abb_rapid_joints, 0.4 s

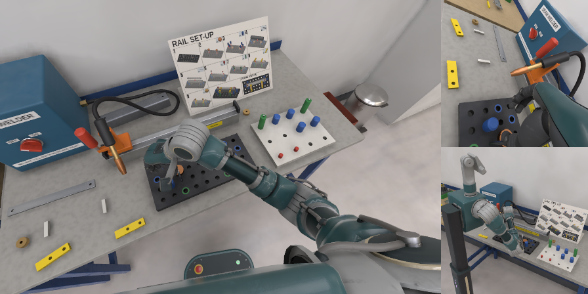R joints 25 14 -50 115 33 -81 -3, 393 118 136, 0 -1 -100, 43 90 -1, 40, tips 15 19 124, 24 74 126, 6 74 125, -10 41 61, -22 40 55. Torso joints 845. Base. Head -9 59. Camera 119 -12 701, 50 -8 -86, -15 -99 0
MoveAbsJ [25.0,13.9,-50.5,115.2,33.2,-81.1,-2.8], vmax, fine, tool0;
g_MoveTo 39.7;
Set_thumb [15.4,19.4,124.4];
Set_index [24.1,74.2,125.6];
Set_middle [6.4,74.1,124.9];
Set_ring [-9.6,41.0,60.6];
Set_little [-21.9,40.1,55.1];
Set_torso [845.4];
Set_base [0.0,0.0,0.0];
Set_head [-8.6,59.3];

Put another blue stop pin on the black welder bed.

MoveAbsJ [27.8,22.3,-40.3,117.5,45.9,-84.1,-9.0], vmax, fine, tool0;
g_MoveTo 40.6;
Set_thumb [15.5,18.3,124.4];
Set_index [23.4,74.2,124.9];
Set_middle [6.3,75.0,124.9];
Set_ring [-9.6,39.0,63.6];
Set_little [-21.5,39.2,59.2];
Set_base [-0.2,0.1,0.0];
